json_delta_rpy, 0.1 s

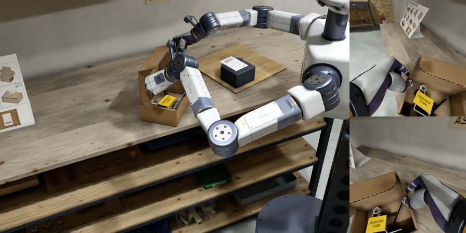R 673 -128 184, 32 54 -78, 78 -61 -11, 3, tips 18 35 124, 15 62 126, 6 45 63, -10 43 56, -22 41 52. L 680 108 183, 29 -55 -78, -81 -57 10, 2, tips 18 -36 124, 15 -62 126, 6 -45 63, -10 -42 56, -22 -41 51. Base. Camera 168 1437 1121, 24 -76 -61, -96 -28 -3

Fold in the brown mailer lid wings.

{"right": {"position": {"x": -1.0, "y": 6.8, "z": -0.2}, "grip": 0.15, "thumb": {"thumb_x": -0.2, "thumb_y": 1.3, "thumb_z": -0.1}, "index": {"index_x": 0.7, "index_y": 1.7, "index_z": 0.0}, "middle": {"middle_x": 0.0, "middle_y": -1.0, "middle_z": 0.3}, "ring": {"ring_x": 0.0, "ring_y": 2.7, "ring_z": 2.4}}, "left": {"position": {"x": -1.4, "y": -6.1, "z": -0.1}, "grip": 0.15, "thumb": {"thumb_x": -0.3, "thumb_y": -1.8, "thumb_z": 0.0}, "index": {"index_x": -0.2, "index_y": -1.1, "index_z": -1.2}, "middle": {"middle_x": 0.0, "middle_y": 1.0, "middle_z": 0.3}, "little": {"little_x": -0.1, "little_y": -0.8, "little_z": 2.2}}}
